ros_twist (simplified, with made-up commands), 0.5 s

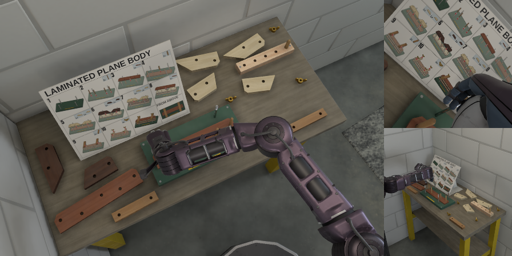R 625 -208 130, 0 0 -100, 81 -58 0, 41, tips 12 12 105, 18 66 105, 4 66 105, -10 67 102, -23 69 92. Base. Camera 384 26 1177, 16 -31 -94, -87 -49 1

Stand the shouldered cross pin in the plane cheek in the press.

twist: {linear: {x: 0.001, y: 0.000, z: 0.004}, angular: {x: 0.00, y: 0.00, z: 0.00}}
gripper: {position: 0.041}
thumb: {thumb_x: 0.000, thumb_y: 0.000, thumb_z: 0.000}
index: {index_x: 0.000, index_y: 0.002, index_z: -0.001}
middle: {middle_x: 0.000, middle_y: 0.000, middle_z: 0.000}
ring: {ring_x: 0.000, ring_y: 0.000, ring_z: 0.000}
little: {little_x: 0.000, little_y: 0.000, little_z: 0.000}
cmd_vel: {linear: {x: 0.000, y: 0.000}, angular: {z: 0.000}}
